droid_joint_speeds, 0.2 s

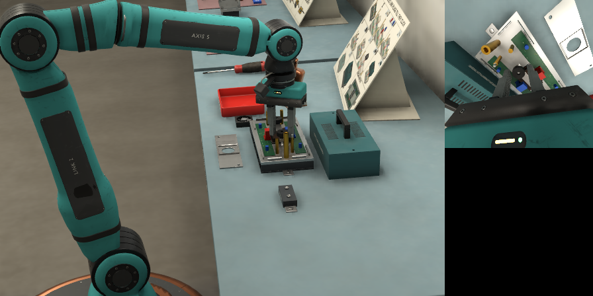R joints 10 -16 119 0 77 -53, 481 -72 69, 0 0 -100, -68 73 0, 34. Base. Camera -269 -1447 782, 36 83 -43, 91 -42 -5

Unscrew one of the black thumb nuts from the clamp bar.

[0.01, 0.00, 0.00, 0.01, -0.01, 2.06, 0.69, 0.000, 0.000, 0.00]
